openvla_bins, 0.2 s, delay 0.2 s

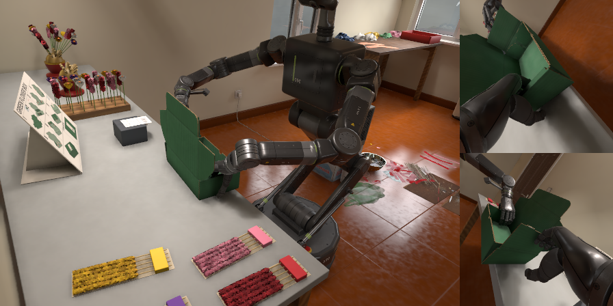R -196 -111 1312, -5 99 -10, 2 -10 -99, 62, tips 15 9 124, 21 85 125, 4 86 125, -12 86 122, -27 88 109. L -50 125 1103, -29 88 37, 54 47 -70, 36, tips 15 -21 125, 21 -72 126, 4 -73 125, -12 -73 122, -28 -75 109. Base. Camera 1439, 6 -87 -50

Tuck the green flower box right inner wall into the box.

128 128 128 128 128 128 163 128 128 128 128 128 128 128 128 128 128 128 128 128 128 128 128 128 128 128 128 128 110 128 128 128 128 128 128 128 128 128 128 128 128 128 128 128 128 128 128
